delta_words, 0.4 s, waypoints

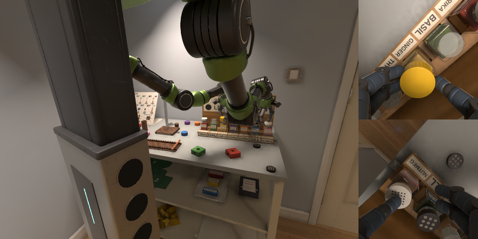R 492 347 932, 1 100 1, -89 1 -45, 47, tips 0 -33 145, 12 32 147, -12 31 146. L 277 349 1051, 0 100 1, -28 -1 96, 40, tips 0 29 145, 12 -28 146, -12 -28 147. Base. Camera 478, -2 31 95, 100 6 0

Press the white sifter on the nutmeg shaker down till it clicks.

R left 2 down 29 near 1 tipnear 1 tipleft 1 close 1t500499501i500500500m500499500 L left 1 down 11 ccw 1 tipright 1 close 2 B500500500
